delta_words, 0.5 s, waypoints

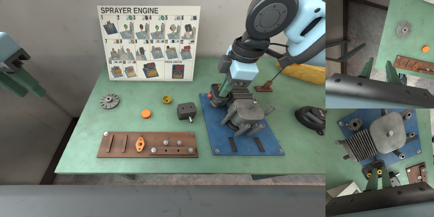R 198 286 275, 1 100 0, -17 0 -99, 12. L -319 210 201, 0 100 0, 100 0 0, 36. Base. Head 0 54. Camera 398, 0 81 58, 100 0 0

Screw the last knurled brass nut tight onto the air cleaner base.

R left 1 ccw 5 open 15 L right 0 B500500500
